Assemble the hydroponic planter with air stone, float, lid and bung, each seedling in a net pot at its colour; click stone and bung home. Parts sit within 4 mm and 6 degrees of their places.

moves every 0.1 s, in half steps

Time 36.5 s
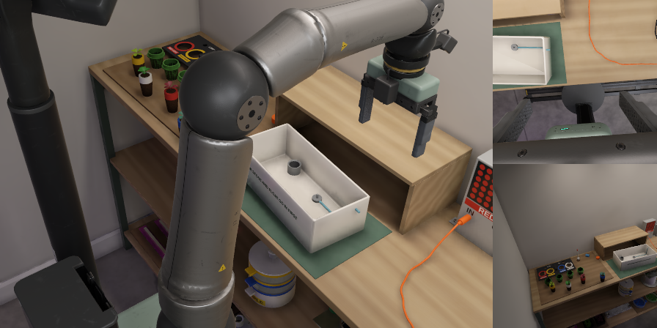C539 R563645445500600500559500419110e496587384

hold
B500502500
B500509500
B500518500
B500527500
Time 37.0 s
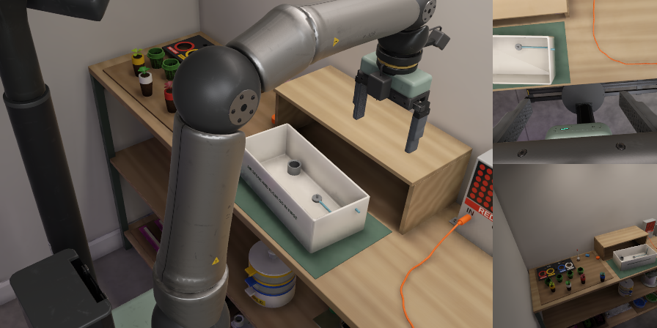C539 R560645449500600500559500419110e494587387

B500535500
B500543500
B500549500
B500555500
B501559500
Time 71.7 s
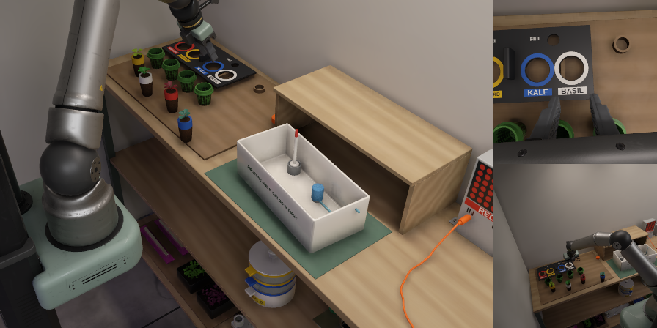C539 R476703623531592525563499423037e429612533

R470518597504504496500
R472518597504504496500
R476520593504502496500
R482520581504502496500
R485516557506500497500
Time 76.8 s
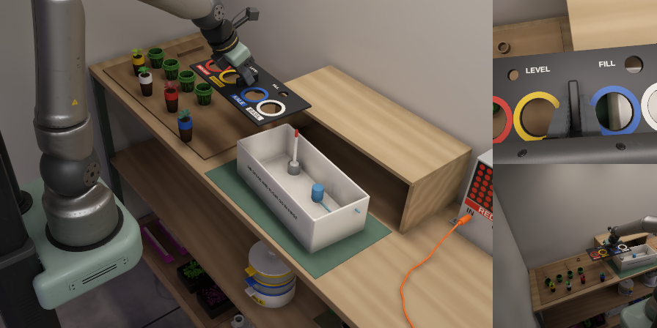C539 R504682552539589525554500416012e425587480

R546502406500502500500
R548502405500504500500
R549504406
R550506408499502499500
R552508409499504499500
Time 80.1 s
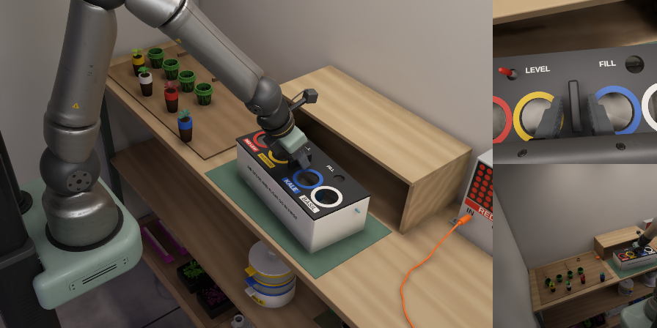C539 R533703500540589523551500414031e443591480

R500488500
R497474500500502500522
R490452502500510500500
R482434505499518501500
R464436515499524504500
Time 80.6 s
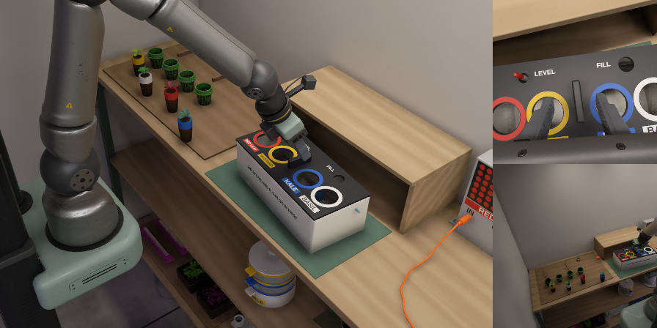C539 R531693500541589520545500411053e434588478

R450448524499528504500
R445458536497532506500
R442464550497534506500
R449472564499534504500
R456480577499536504500
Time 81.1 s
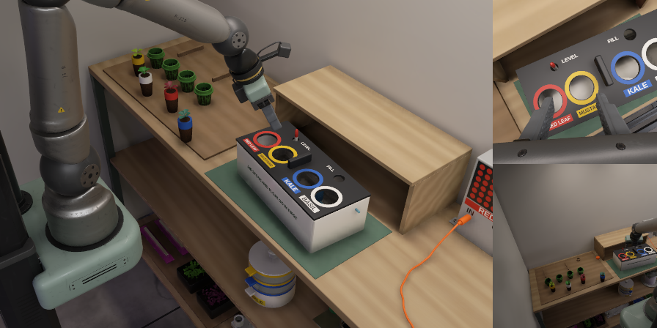C539 R518682510540591508520500402053e422586470

R466490586500538506500
R478498591500536506500
R488504592502536504500
R496510595503536506500e526518590
R505516595503536506500e526526598
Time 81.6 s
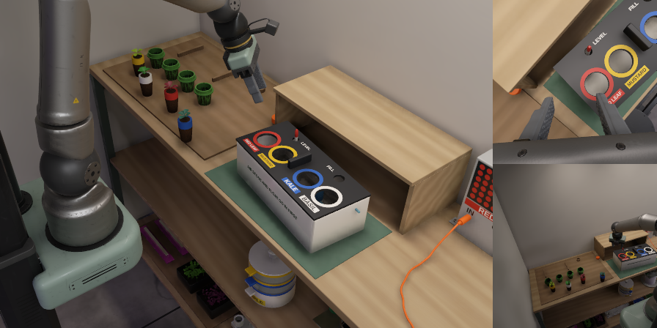C539 R511681534537593494486500401053e428588488

R512522593502536504500
R516530589502534504500
R519534586503534506500
R523542581503534506500
R527550577504536504500
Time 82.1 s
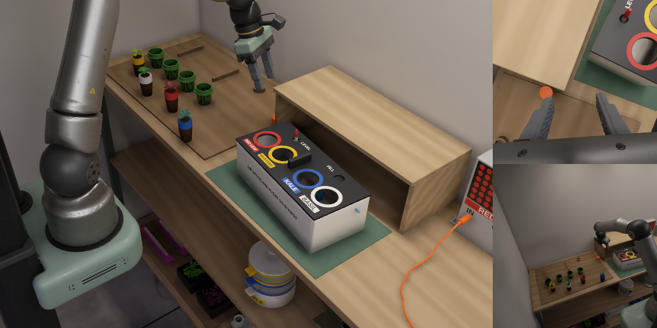C539 R515688559528595485453500412053e437601515

R528558570504536504500
R525566561503534503500
R521574547503532503500
R514576532506530503500
R509564517504524501500
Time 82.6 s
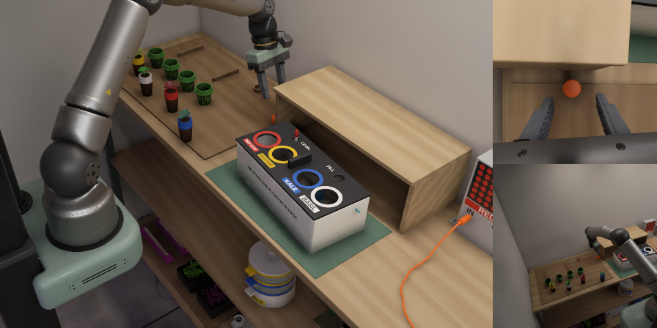C539 R522708577518596479425500434053e448619533

R503544508503516500500
R502524504501510501500
R500508500
hold
hold
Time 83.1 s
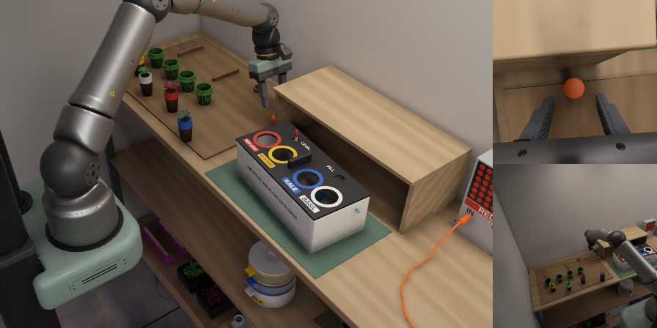C539 R522715578515597479419500441053e450623536

hold
R504512496
R507526493
R510542490501498499500
R510550490
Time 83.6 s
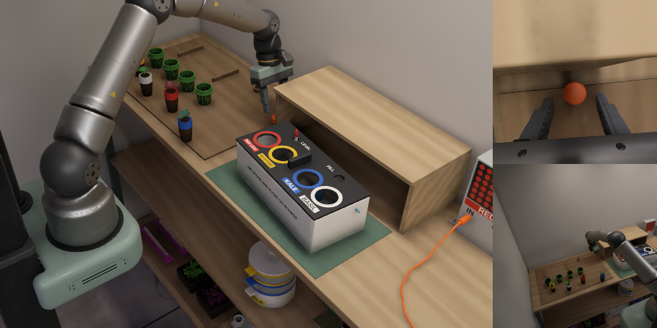C539 R523720576516597480420500440053e451625536

R505542491
R504528496
R503512497
hold
hold
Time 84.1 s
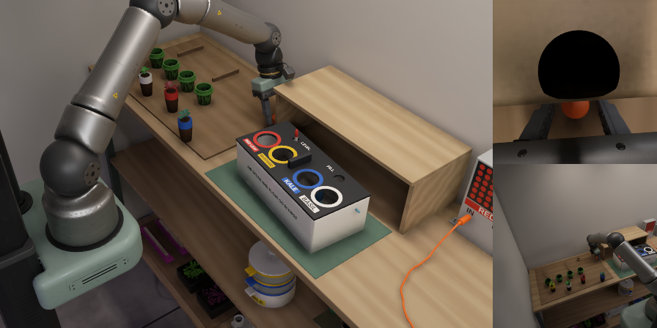C539 R525727575516597480420501440053e452627538

R499500499500500500460
R500500500500500500460
R500498500500500500460
R500500500500500500490
R500498500500500500490
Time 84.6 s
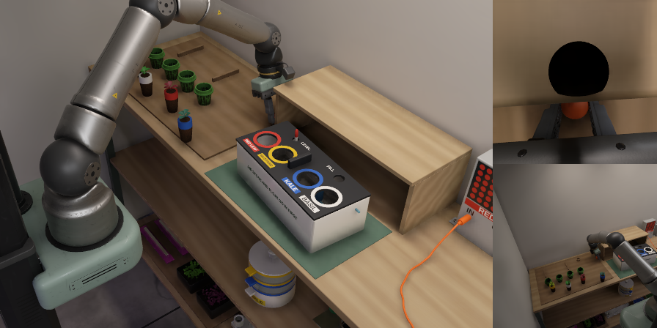C539 R524727575516597480420501440032e452627538

R500486500500500500490
R500470500
R500448500
R500434500
R500426500
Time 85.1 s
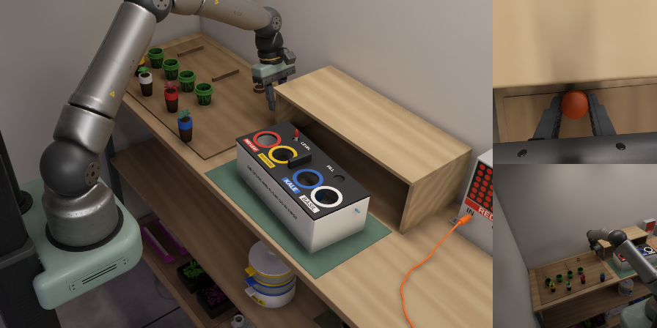C539 R524714575516597480420501440032e451623535

R500424500
R499416499
R498408493
R498402485
R501398476
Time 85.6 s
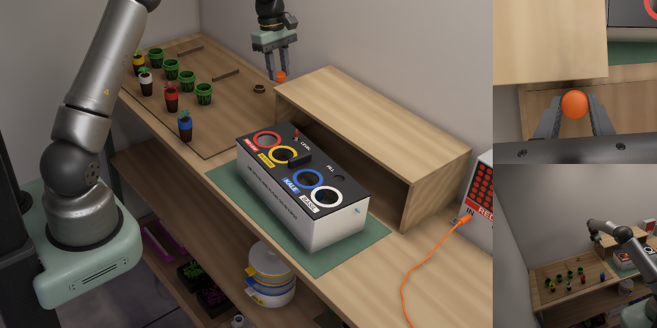C539 R524689573516597480420501440032e447614528

R500400465
R501406452
R502410439
R503418429
R507428422499502501500
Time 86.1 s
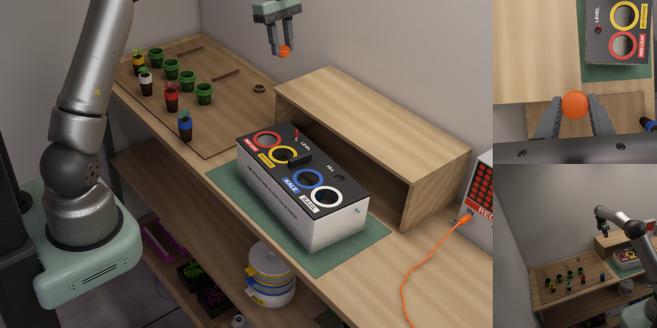C539 R525664557516597480420501440032e443603516

R511438415
R515446407
R518456402
R525466400
R529476398
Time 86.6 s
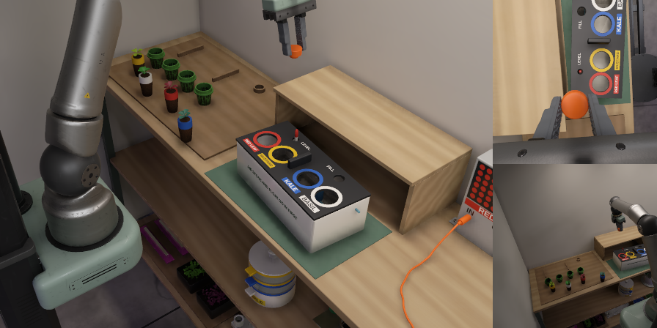C539 R530651530515597480420500440032e441595501

R533490400
R538502401
R542516402
R546528406
R548544416
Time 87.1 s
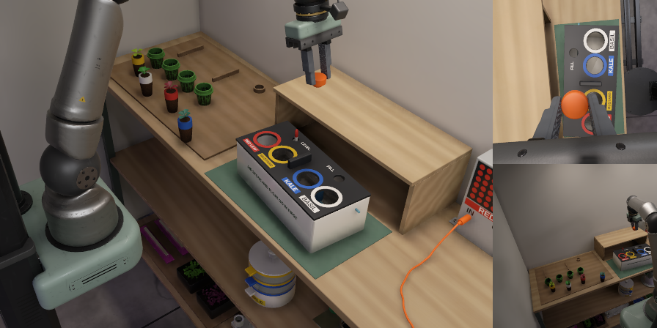C539 R541655503515597480420500440032e444594493

R547558426
R543574436
R538586448
R531594464
R525600474
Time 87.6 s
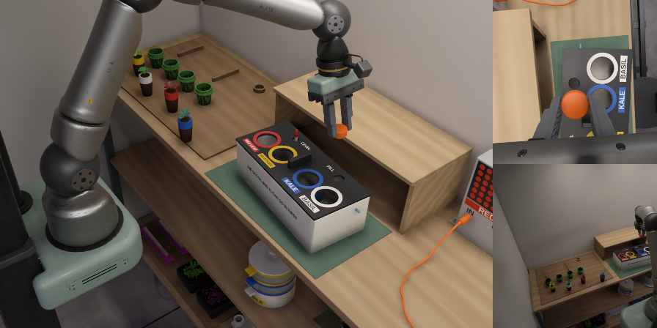C539 R552678489515597479420500441032e454598494

R515598484
R510590493
R506566497
R501540499
R499518499
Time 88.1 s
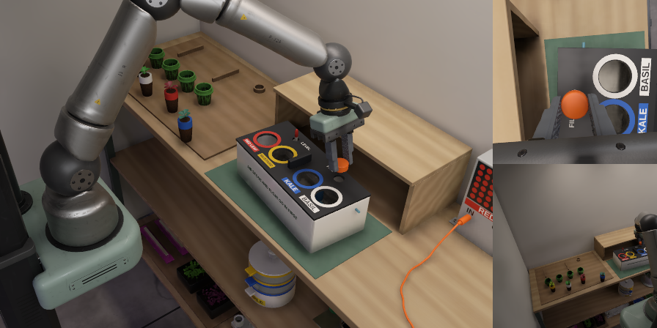C539 R553697487515597479420500440032e462603497

hold
hold
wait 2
R501508501
R501518501
R501524501
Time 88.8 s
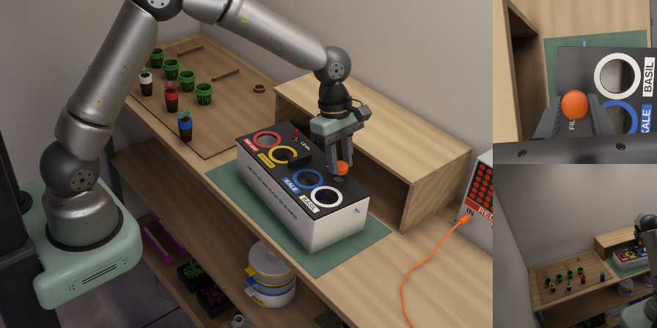C539 R554698487515597479420500441032e463604498

R500522500
R499520501
R499518501
R500518500
R500524500
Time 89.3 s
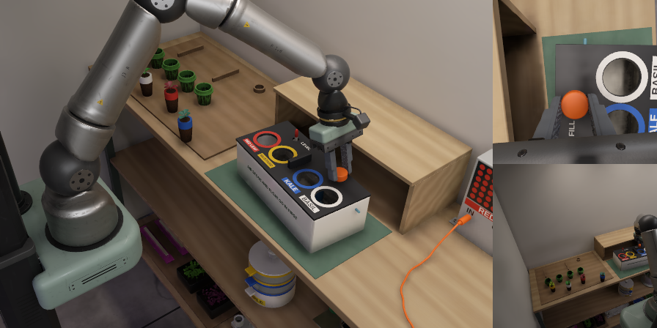C539 R554703487516596479420501441032e464605499

R500526500
R500522500
R500524500
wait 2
R500516500
R500508500
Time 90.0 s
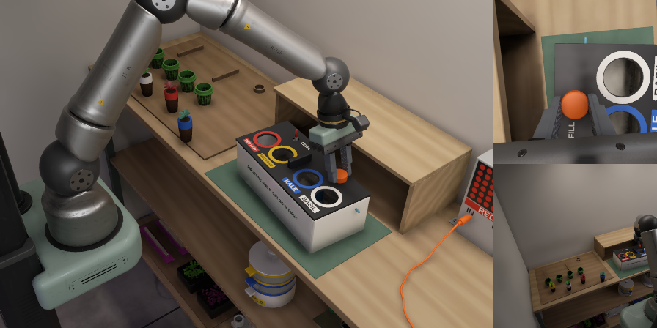C539 R554704487516596479420501441032e464605499

R500502500
R500494500
hold
hold
hold
R500500500
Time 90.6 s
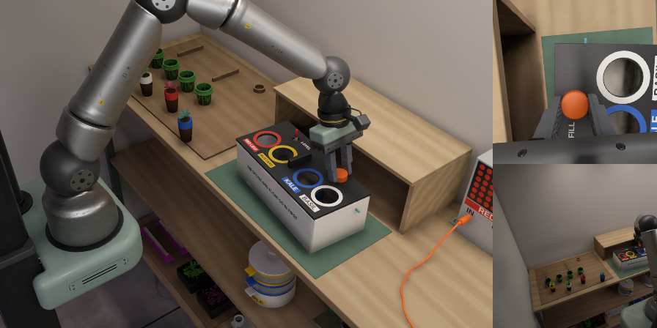C539 R554703487516597479420500441032e464605499

R500504500
hold
R500502500500500500516
hold
hold
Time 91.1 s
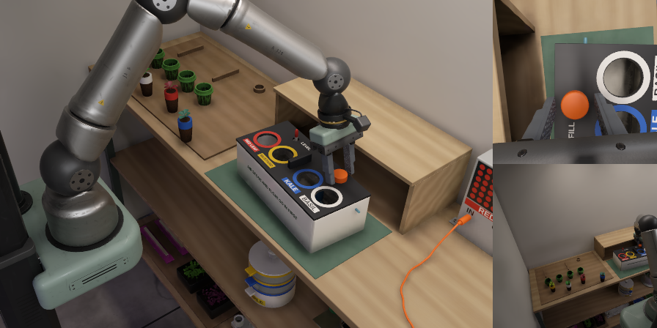C539 R554704487515597480420500441048e465605499

R499500501
R499498501
R500486500
R499472501500500500505
R486460515
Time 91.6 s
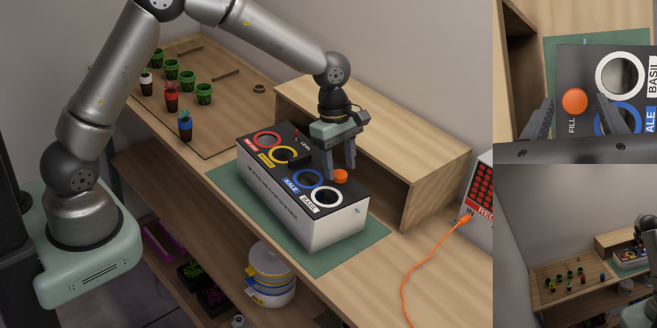C539 R553700487515597480420500441053e463604498

R470454529501500501500
R448462550503500503500
R433474566503500503500
R425486578503500503500
R422492578503500503500
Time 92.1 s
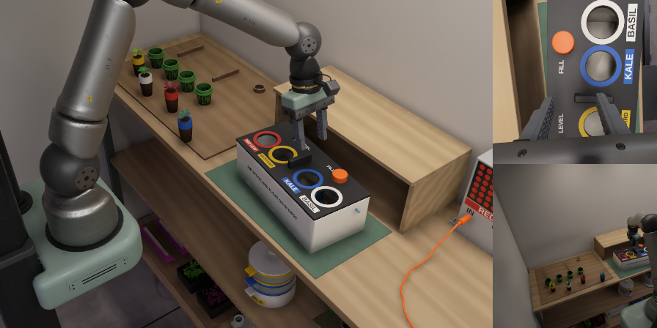C539 R539692502514597482420500440053e450597498

R422496578504500504500
R422500578504500504500
R422502578503500503500
R422502578503500503500
R422504578504500504500
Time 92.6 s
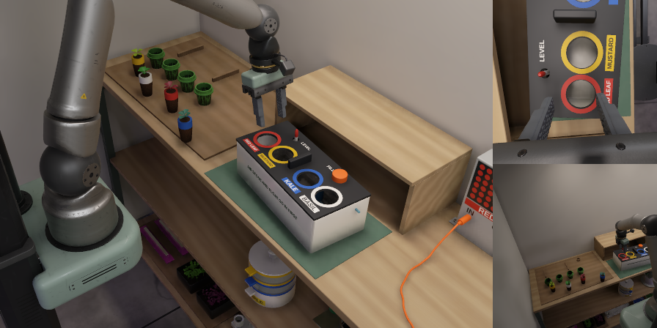C539 R515692526511598485420500440053e438593498

R424504579504500504500
R422504578504500504500
R422506578504500504500
R423506576504500504500
R422506578
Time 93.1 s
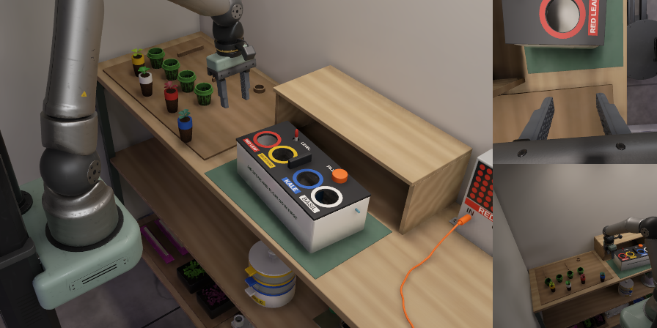C539 R494693547508599489420500440053e430592500

R422506578503500503500
R422506578506500503500
R422506578506500503500
R422508578504500504500
R424508579504500504500
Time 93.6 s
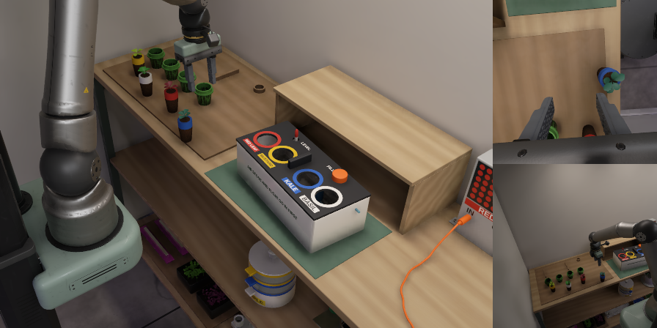C539 R472695569506600493420500441053e425594506

R424508579
R422508578503500503500
R422508578504500504500
R423508576504500504500
R423508576506500503500e472522542
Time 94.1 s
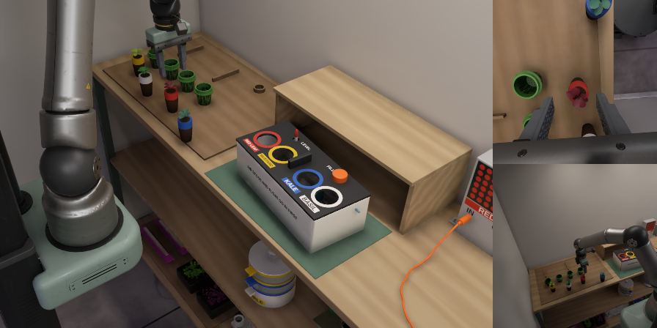C539 R453697589503600495420500441053e420599516

R422510578506500503500
R422510578
R429512573503500503500
R434512565504500504500
R455512545
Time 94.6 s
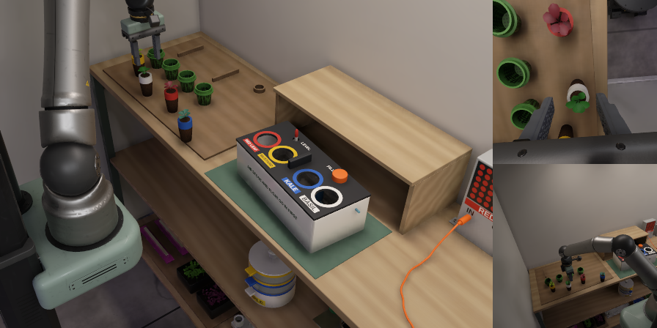C539 R431700610501600499419500441053e413607528

R473512526
R489508512
R497502503
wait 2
R500500500
hold
R500504500501500501500
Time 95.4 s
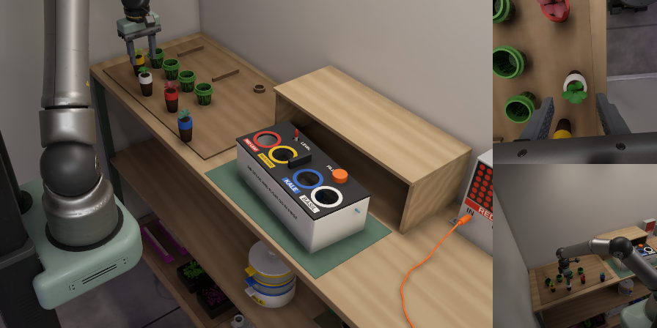C539 R429702613500600500419500441053e412609531

R500514500
R500528500500500500497
R499544499500498500500
R499550499
R501548499
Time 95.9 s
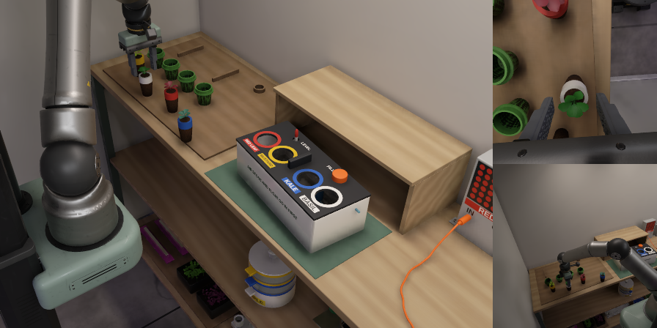C539 R428712613500600500420500440052e412611533

R501538501
R500524500501500501497
R500514500
R500504500501500499497
hold
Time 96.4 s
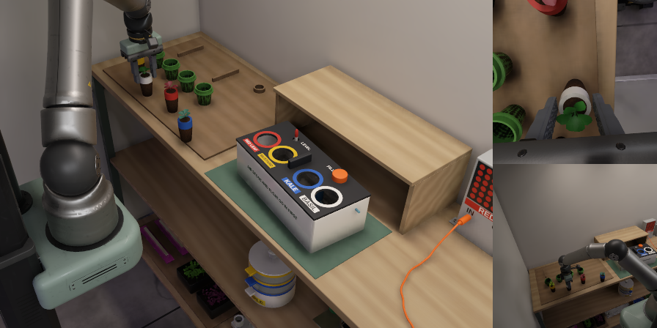C539 R428717613500600501420501440044e412613535

hold
R503500500500500500497
hold
R500500500500500500497
hold
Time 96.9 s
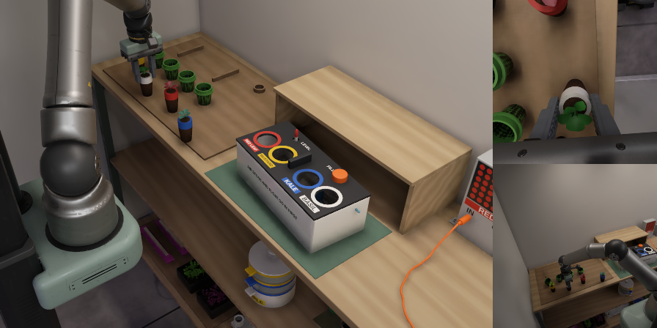C539 R429717613500600501420501440038e412613535

R500500500500500500497
R500500500
R500500500500500500497
hold
R500492500
R500480500500500500497
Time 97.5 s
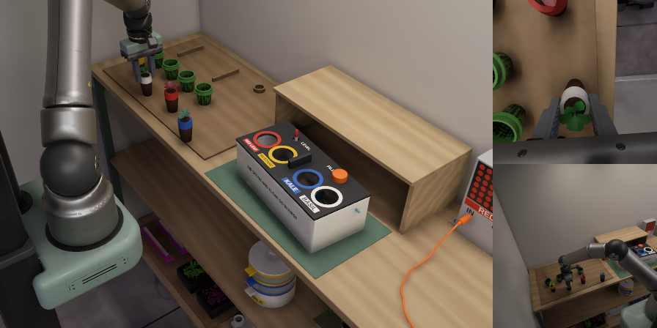C539 R429716613500600501420501440034e412613535

R506462511
R518442530
R533436553497502500497
R545446569
R550464579
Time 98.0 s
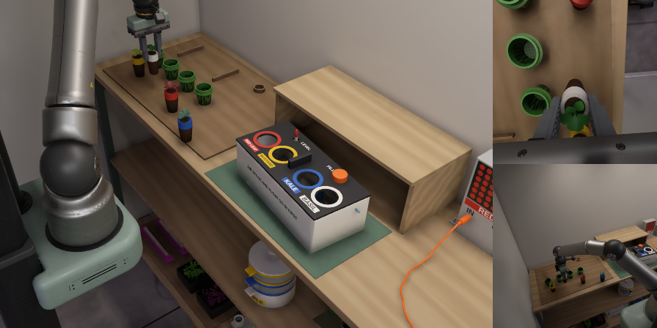C539 R435702623500600500420500441032e416617539

R551476580
R541494565
R525510540
R511512518
R503506506
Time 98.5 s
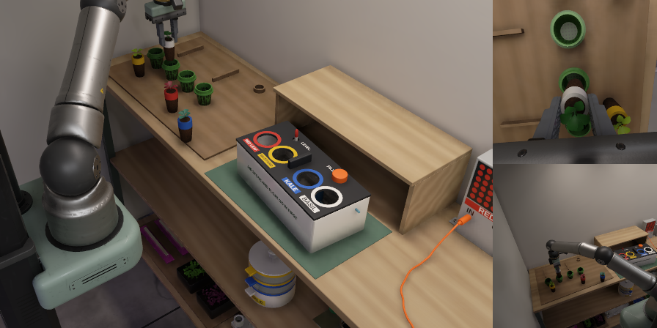C539 R444701637500600500420500441032e423633550

R501502501
hold
hold
R500508500
R499520501
R499536501
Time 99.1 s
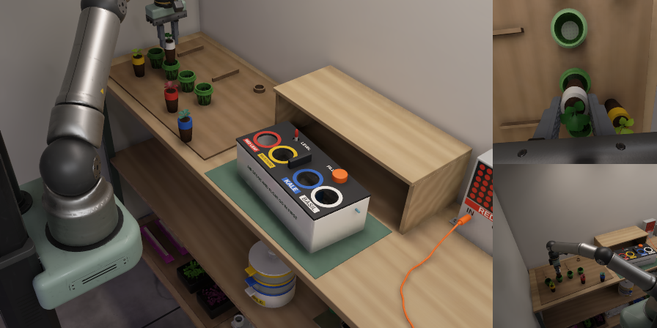C539 R444702638500600500420500441032e423634551

R500546500
R500548500
R499544499
R499532501
R500522500
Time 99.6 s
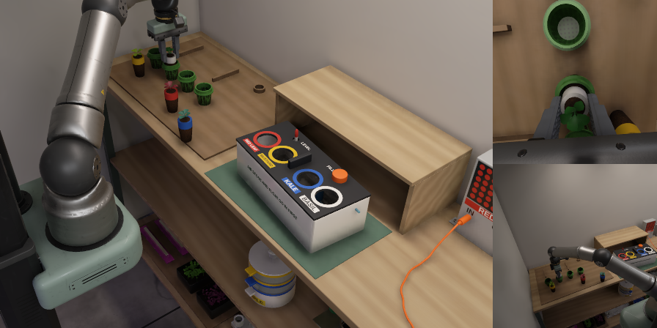C539 R444715638500600500420500441032e422636552

hold
R500502500501500499525
hold
R500500500500500500500
R500500500
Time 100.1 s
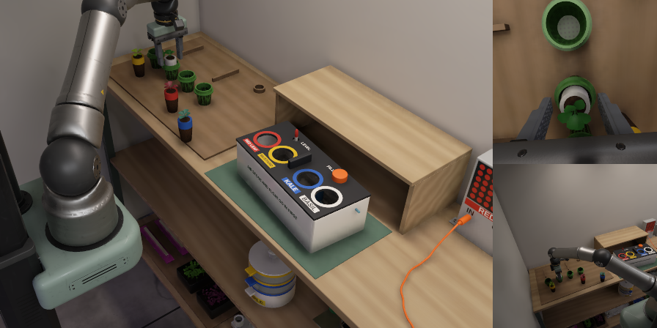C539 R444716638501600500420501441057e422636552

hold
R500506500
R500510500500500500497
R500512500
R500512500
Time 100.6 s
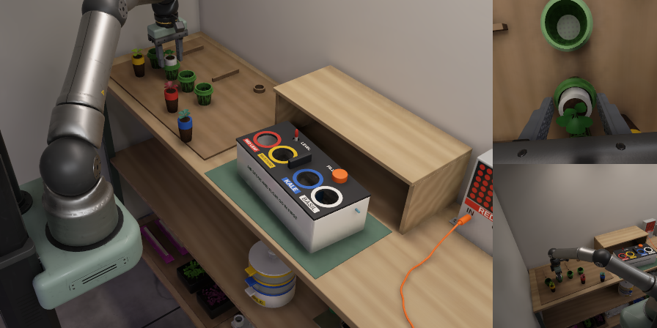C539 R444718638500600500420501441054e422637553

R500508500
hold
R500500500500500500497
hold
R500500500500500500497
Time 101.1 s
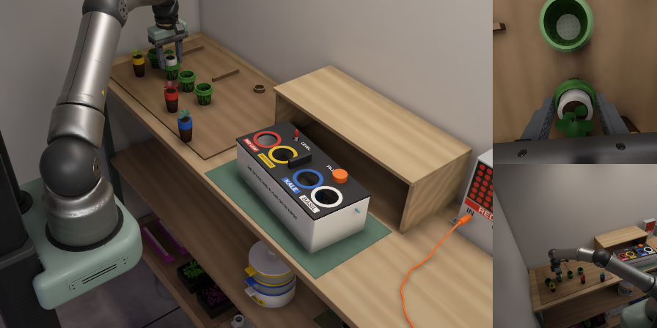C539 R444719638500600500420501441051e422638553

hold
R500498500500500500497
hold
R500498500
R500486500
R501468499
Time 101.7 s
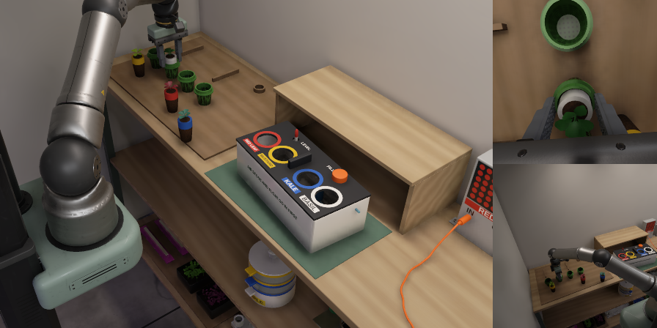C539 R444717638500600500420500441048e422637553

R507444487
R517426472
R529422451
R542432435
R550444420
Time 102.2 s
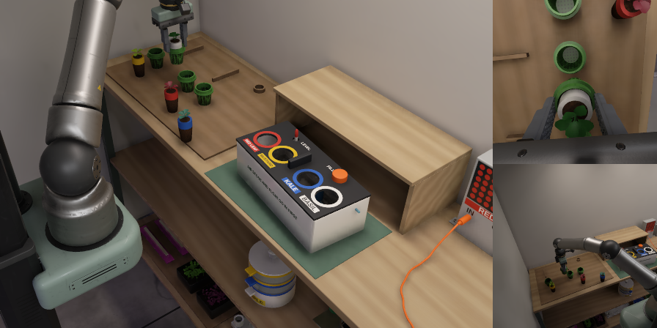C539 R452698626501600501420501441048e423622543

R554458413
R553466410
R553472410
R556478410
R558482409
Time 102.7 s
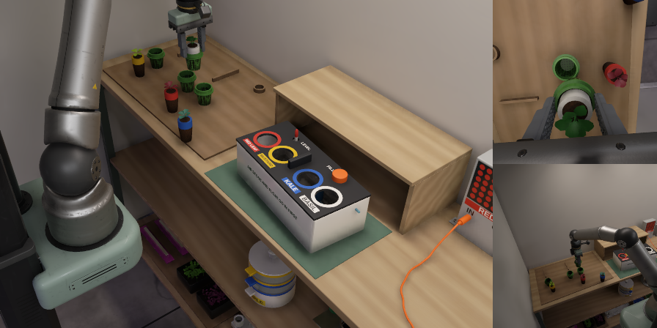C539 R467690600500600501420501441048e427605525

R556484407
R556486407
R556488407
R556488407
R556490407
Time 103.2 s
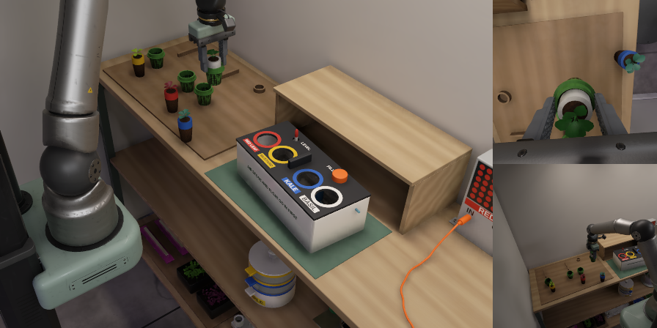C539 R483686575500600501420501441048e430596509

R556492407
R559492407
R559492407
R556492407
R556494407
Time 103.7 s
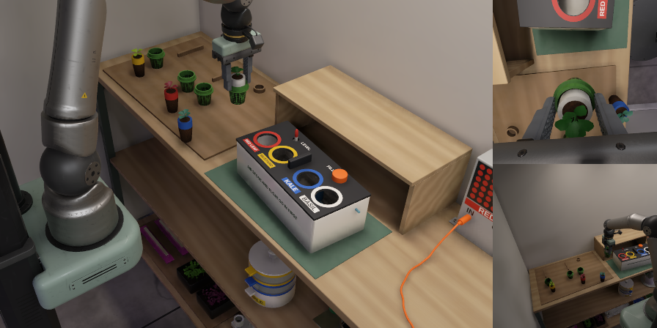C539 R498684549500600501420501441048e432592497

R556494407
R557494406
R557494406
R556496407
R558498409
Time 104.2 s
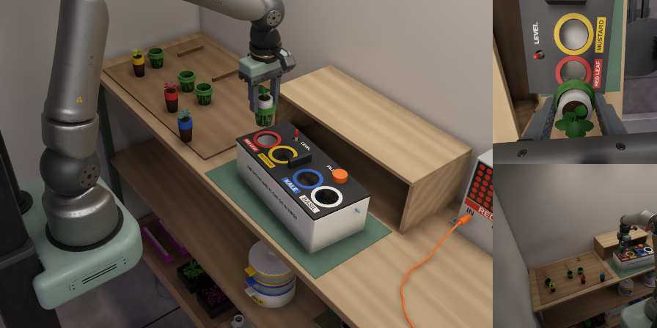C539 R513683525500600501420501441048e436590490

R559498407
R556498407
R556498407
R556500407
R559502407
